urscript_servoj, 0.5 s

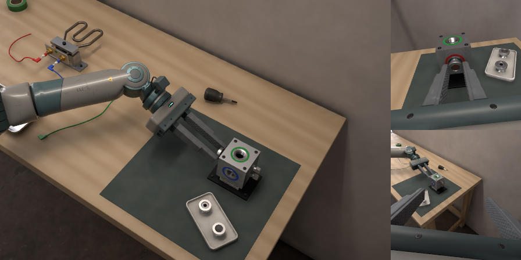R joints -14 58 63 111 -71 87 -25, 440 -563 334, 73 54 -43, 57 -82 -7, 128. L joints 58 9 -62 57 -63 57 -75, 697 -166 65, -8 -93 -36, -100 7 3, 29. Torso joints 724. Camera 125 -377 906, 56 26 -78, 48 -87 5
servoj([-0.2406, 1.0125, 1.1044, 1.9297, -1.2335, 1.5264, -0.4394]) # right
rq_move(0) # right
servoj([1.0144, 0.1491, -1.0843, 0.9887, -1.0966, 0.9894, -1.3108]) # left
rq_move(198) # left
set_torso([0.724])

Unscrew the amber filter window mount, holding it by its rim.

servoj([-0.2407, 1.0127, 1.1066, 1.9341, -1.2327, 1.5267, -0.4359]) # right
servoj([1.0580, 0.0994, -1.1004, 0.8450, -1.0254, 1.1138, -1.1799]) # left
rq_move(168) # left
